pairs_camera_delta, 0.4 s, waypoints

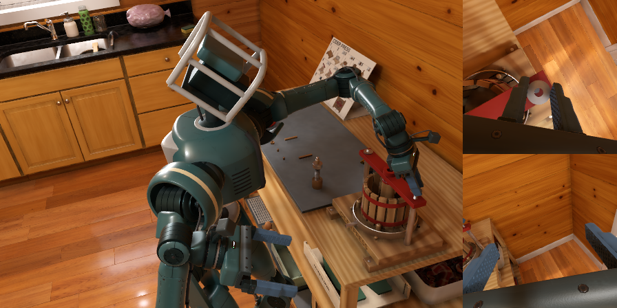R 103 204 774, 98 20 9, -3 56 -83, 110. L 513 92 1150, 48 82 32, -44 54 -72, 28. Base. Camera 1047, -10 -83 -55

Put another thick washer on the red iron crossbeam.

L: position x=+4 y=+12 z=+10 grip=-27 | base forward=+0 left=+0 turn_left=+0.0
